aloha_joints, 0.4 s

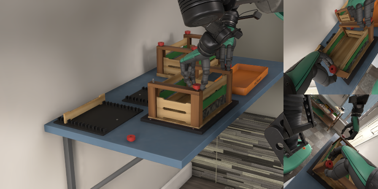R joints 95 58 -119 113 119 -44 -66, 351 -127 158, -2 -1 -100, -16 99 0, 37, tips 15 20 125, 24 72 126, 6 72 125, -10 40 62, -22 40 56. L joints 95 61 -124 137 28 -54 78, 354 123 161, 0 1 -100, -93 37 0, 36, tips 15 -20 124, 24 -71 125, 6 -72 125, -10 -41 62, -22 -40 56. Torso joints 353. Base. Camera -284 1435 667, 51 -79 -35, -84 -54 -3
[1.655, 1.062, -2.161, 2.390, 0.483, -0.949, 1.353, 0.38, 0.015, -0.020, 0.124, 0.024, -0.071, 0.125, 0.006, -0.072, 0.125, -0.010, -0.041, 0.062, -0.022, -0.040, 0.056, 1.662, 1.014, -2.071, 1.964, 2.070, -0.771, -1.144, 0.38, 0.015, 0.020, 0.125, 0.024, 0.072, 0.126, 0.006, 0.072, 0.125, -0.010, 0.040, 0.062, -0.022, 0.040, 0.056, 0.353, 0.000, 0.000, 0.000]

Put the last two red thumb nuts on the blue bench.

[1.908, 1.070, -2.386, 2.266, 0.976, -0.465, 0.501, 0.37, 0.015, -0.021, 0.124, 0.024, -0.071, 0.125, 0.006, -0.072, 0.125, -0.010, -0.041, 0.065, -0.022, -0.040, 0.058, 1.745, 1.134, -2.195, 2.183, 1.459, -0.502, -0.183, 0.38, 0.016, 0.021, 0.125, 0.024, 0.071, 0.126, 0.007, 0.072, 0.125, -0.010, 0.040, 0.065, -0.022, 0.040, 0.058, 0.353, 0.000, 0.000, 0.000]
